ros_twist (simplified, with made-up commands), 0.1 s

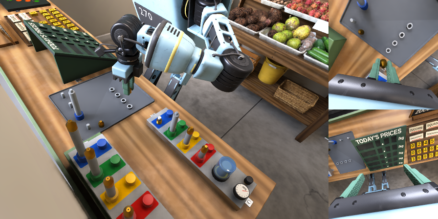R 438 -193 374, 0 0 -100, 0 -100 0, 110. L 450 270 127, 0 0 -100, -90 -44 0, 19. Base. Camera 739 676 575, -53 -43 -73, -72 68 12

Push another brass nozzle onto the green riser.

right_twist: {linear: {x: 0.000, y: 0.000, z: 0.000}, angular: {x: 0.00, y: 0.00, z: 0.00}}
right_gripper: {position: 0.110}
left_twist: {linear: {x: -0.045, y: 0.208, z: 0.066}, angular: {x: -0.01, y: 0.00, z: 0.38}}
left_gripper: {position: 0.011}
cmd_vel: {linear: {x: 0.000, y: 0.000}, angular: {z: 0.00}}
